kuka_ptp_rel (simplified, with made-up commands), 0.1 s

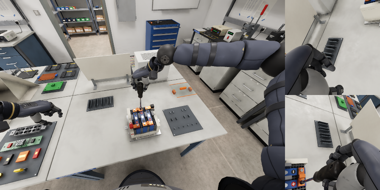R joints 108 33 -107 103 101 -43 3, 514 -12 304, 0 -1 -100, 42 91 0, 26, tips 15 26 124, 24 67 125, 6 66 125, -10 41 57, -22 41 52. L joints 110 105 -112 122 97 -55 -21, 389 401 243, 0 0 -100, -82 57 0, 19, tips 15 -23 125, 16 -70 125, 6 -43 74, -10 -40 66, -21 -39 59. Torso joints 866. Base. Camera 129 -3 676, 67 -4 -74, -5 -100 0

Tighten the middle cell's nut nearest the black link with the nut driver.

R: PTP_REL {A1 2.31, A2 -1.40, A3 -2.03, A4 2.17, A5 -7.49, A6 -1.21, A7 14.67}
R: GRIP(11.2)
R: SET_little({little_x -0.6, little_y 1.7, little_z -1.6})
L: PTP_REL {A1 0.00, A2 0.04, A3 -0.02, A4 -0.10, A5 0.10, A6 0.00, A7 -0.17}
L: GRIP(18.6)
